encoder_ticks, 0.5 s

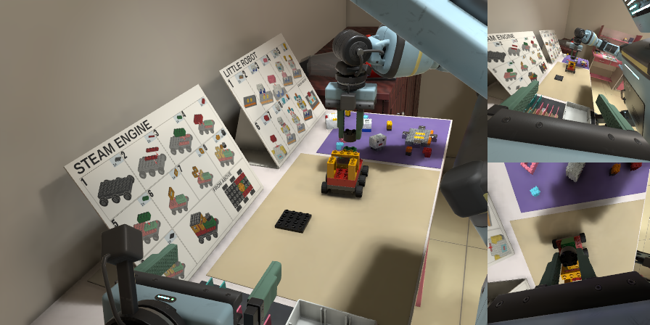R joints 117 64 -73 106 -90 102 -58, 500 -365 114, 1 -1 -100, -99 -16 0, 30. L joints 41 65 21 116 138 -75 132, 416 306 266, 18 -96 -24, -98 -19 0, 110. Torso joints 299. Base. Camera 182 586 577, 49 -73 -47, -85 -51 -10
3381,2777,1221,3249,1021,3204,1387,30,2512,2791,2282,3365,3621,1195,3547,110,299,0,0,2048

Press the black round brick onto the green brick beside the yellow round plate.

3365,2779,1216,3247,1015,3191,1381,1,2512,2791,2281,3365,3621,1195,3547,110,299,0,0,2048
